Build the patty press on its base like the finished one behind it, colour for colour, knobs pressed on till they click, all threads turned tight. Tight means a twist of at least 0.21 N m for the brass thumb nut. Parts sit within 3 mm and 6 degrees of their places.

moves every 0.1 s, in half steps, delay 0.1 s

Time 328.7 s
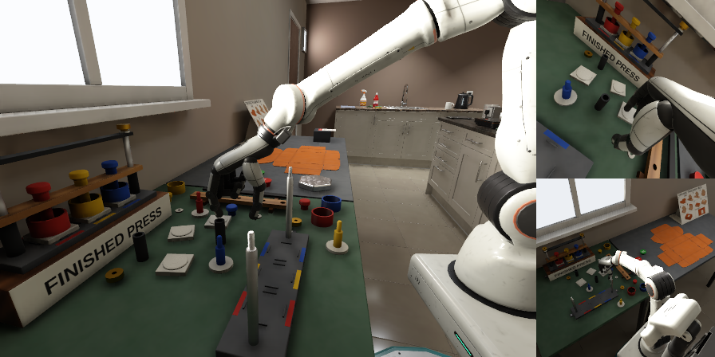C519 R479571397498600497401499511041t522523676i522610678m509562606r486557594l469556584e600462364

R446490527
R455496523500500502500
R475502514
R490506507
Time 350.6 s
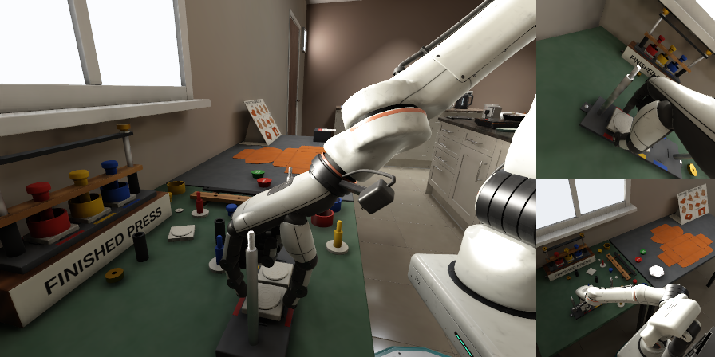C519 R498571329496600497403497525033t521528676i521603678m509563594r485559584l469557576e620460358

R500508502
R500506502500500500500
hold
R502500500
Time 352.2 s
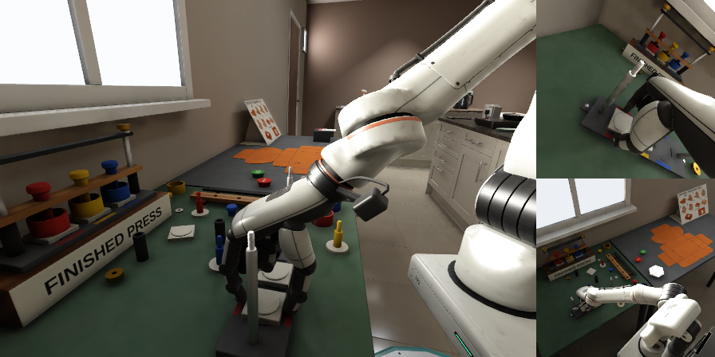C519 R498574329497600496403498526037t521526676i521606678m509563594r485559584l469557576e619460357

Rt500499500i500502500m500499505r500500503l500499502
Ri500502500m500499508l500500504
Rm500500508l500501504
R500492502m500500506r500500503l500501504
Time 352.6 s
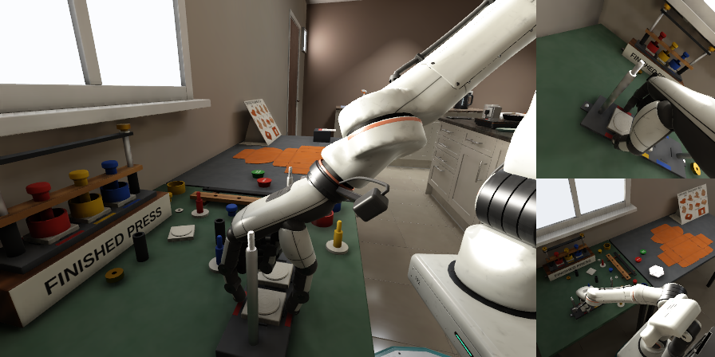C519 R498574329497600496403498526040t521523676i521608678m509562598r486559586l469557578e619460357

R498484504502498500500m500500504r500500503l501500502
R489472513510496499500l501500502
R478462525520492499500r500500503l501499501
R460454541532484500500
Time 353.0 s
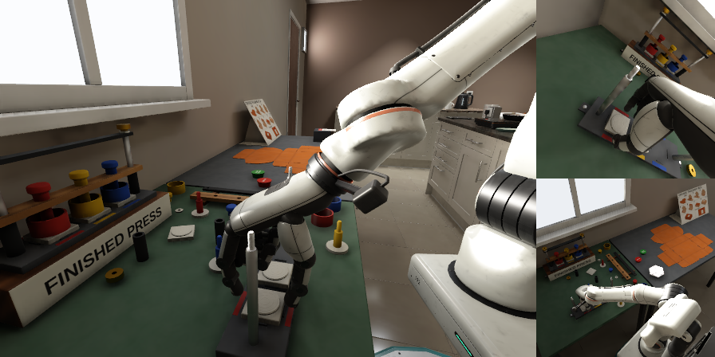C519 R497571331497600499403497524041t521523676i521609678m509562605r486559590l469558582e619460358

R447450555544480499500r500499502l501499501
R440456564548478497500r500499502l501499501
R434468570548478499500
R433482576544480499500r500499501l501499501
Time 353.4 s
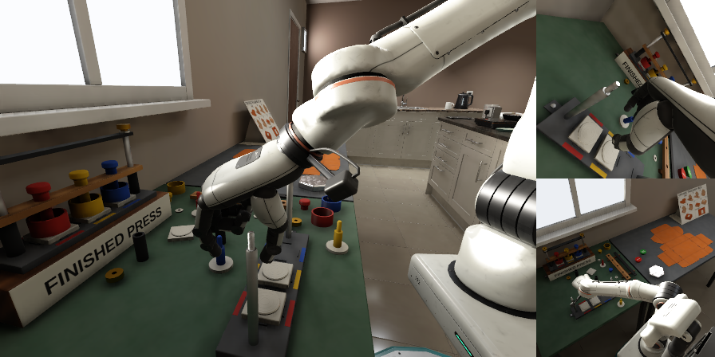C519 R486560343497596528401494509041t521523676i521609678m509562605r486558592l470556583e613460356

R433492578538482500500r500499501
R431498582534484500500
R429502583534484502500
R429508581532484502500
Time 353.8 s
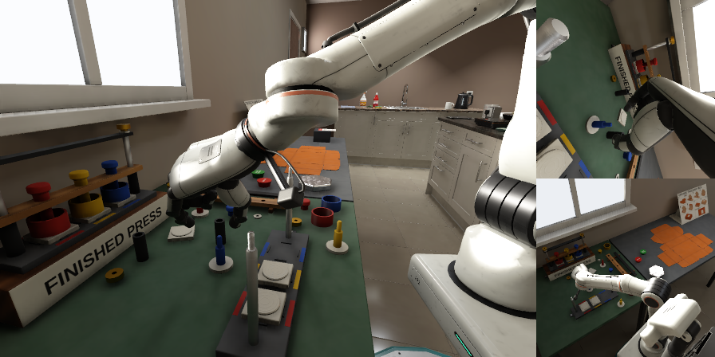C519 R473557359494585552400496495041t521523676i521609678m509562605r486557593l470555584e601462353

R431514580530486502500
R439526576524488503500
R446540567518490503500
R457548553510494503500
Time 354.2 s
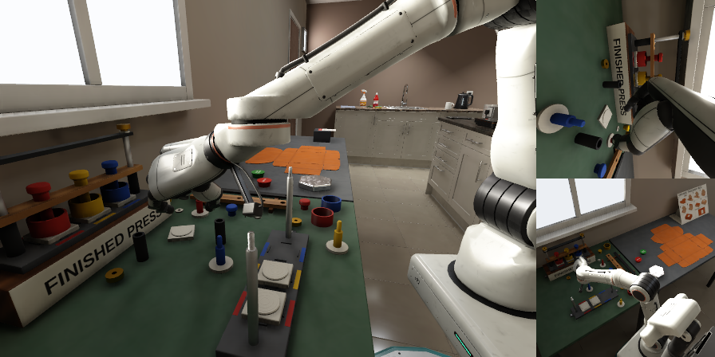C519 R455560380488571570401499483041t521523676i521609678m509562605r486557594l470555584e588465354

R470548538
R483534521502498502500
R495522508
R500512500
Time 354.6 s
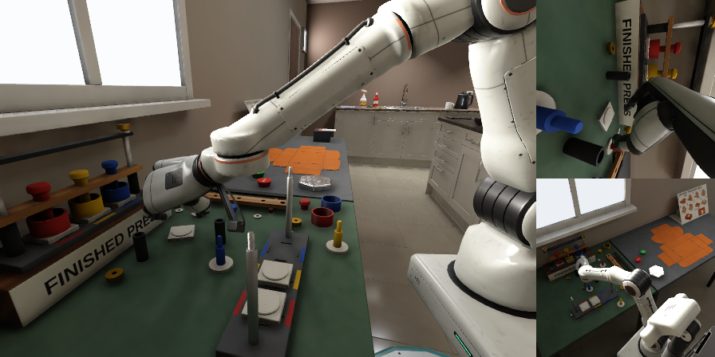C519 R448569389486567573402500481041t521523676i521609678m509562605r486557594l470555584e578470355

R502510500
R502506500
R502504502
hold
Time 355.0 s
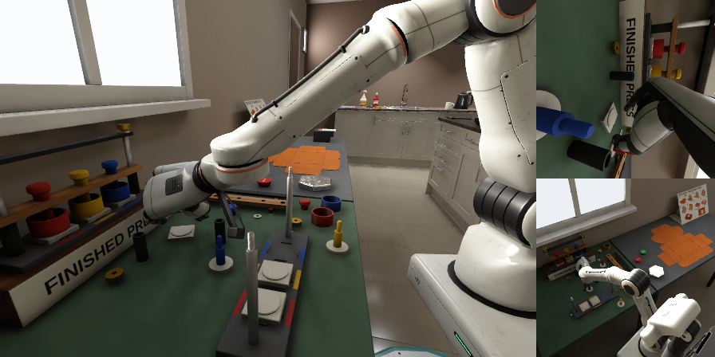C519 R447572389485567573402500481041t521523676i521609678m509562605r486557594l470555584e577470355

hold
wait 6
R504504500
R504510500
R504520500
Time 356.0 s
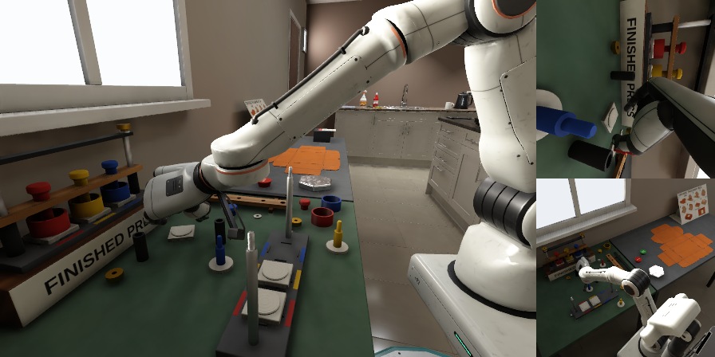C519 R448572389485567573402499481041t521523676i521609678m509562605r486557594l470555584e576470355

R504524500502500502500
R504522498
R504514498
R504506500
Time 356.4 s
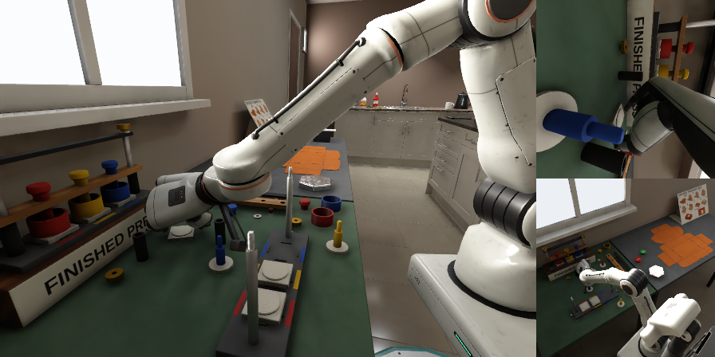C519 R448577389485566573402499481041t521523676i521609678m509562605r486557594l470555584e574471355

hold
Rt501500500
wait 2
R500500502
hold
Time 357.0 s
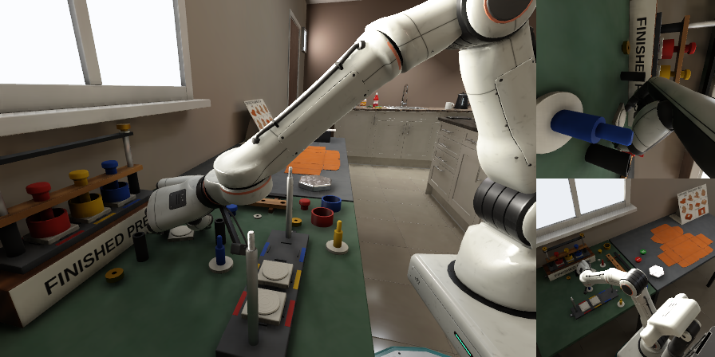C519 R448578389485566573402499481041t521524676i521609678m509562605r486557594l470555584e574472355

R502500500
Rt501504500i500497500
Rt501506500i500495500
R502500502
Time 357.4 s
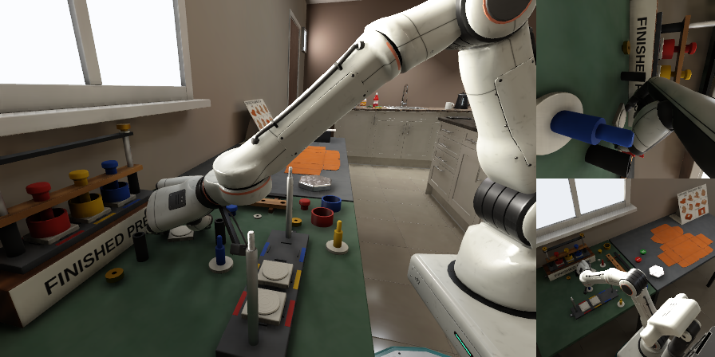C519 R448578389485566573402499481039t520524676i521608678m509562605r486557594l470555584e574472355

Rt501505500i500495500
Rt501505500i500495500
hold
Rt502503500i501497500r500500499
Rt502504499i501495499m500500496r500500496l500501497
Rl501500496
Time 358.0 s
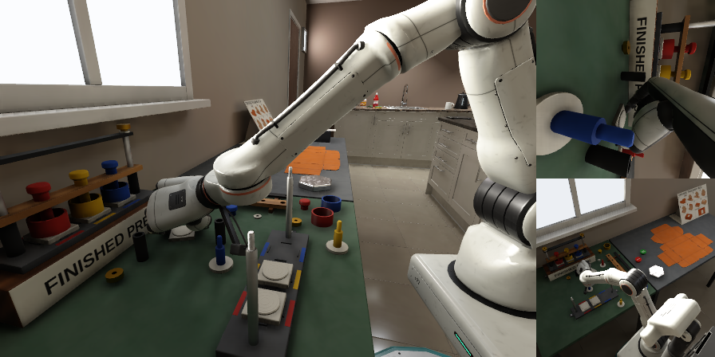C519 R448578389485566573402499481033t520529677i521605678m509562605r486557593l470555584e574472355

Rt502506499i501494499m500500495r500500496l501500496
Rm500500495r500500496l501501496
hold
Rm500500496r500501496l500501497
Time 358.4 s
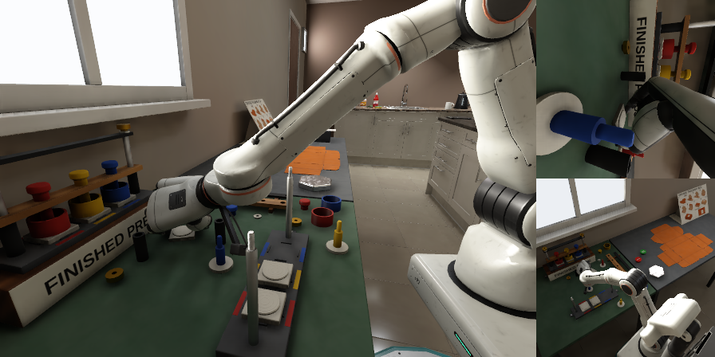C519 R448578389485566573402499481033t520529676i521604678m509562598r486557588l470556579e574472355

R502498500
hold
Rm500501498r499502498l500501499
R502496502
R502494502
